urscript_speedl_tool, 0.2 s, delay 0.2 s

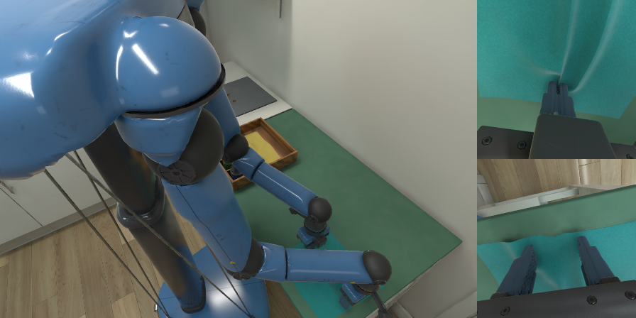R 282 894 272, 0 100 1, -88 0 -47, 56. L 189 907 446, 1 100 0, -88 1 -47, 2. Base. Camera 920, -5 71 70, 100 7 0

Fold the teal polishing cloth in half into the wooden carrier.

speedl(in_tool([0.001, -0.003, 0.022, 0.00, 0.00, 0.00]), a=5) # right
rq_move(126) # right
speedl(in_tool([0.000, 0.000, 0.000, 0.00, 0.00, 0.00]), a=5) # left
rq_move(251) # left
set_base([0.000, 0.000, 0.00])
